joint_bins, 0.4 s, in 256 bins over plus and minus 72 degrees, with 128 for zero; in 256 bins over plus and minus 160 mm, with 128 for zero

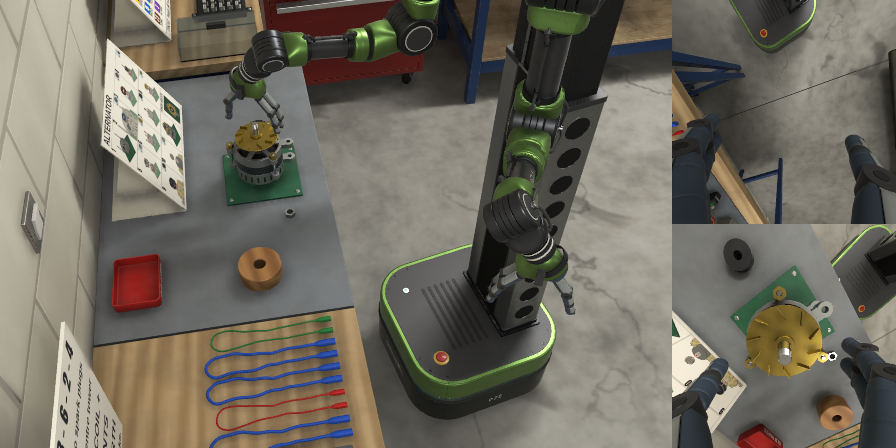R joints 2 4 96 -26 -70 -138, 539 -277 200, -1 0 -100, -76 65 1, 120, tips 0 -69 145, 12 68 147, -12 68 147. L joints 51 -14 124 -42 -106 -101, 199 481 256, 0 0 -100, -81 59 0, 126, tips 0 75 145, 12 -74 147, -12 -74 147. Torso joints 832. Base. Camera 798 1129 1439, -20 -62 -76, -94 34 -3

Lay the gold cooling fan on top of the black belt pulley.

128 128 116 126 139 134 242 128 128 128 128 128 128 128 128 128 128 128 128 128 128 128 255 128 128 128 128 128 128 128 128 128 128 128 128 128
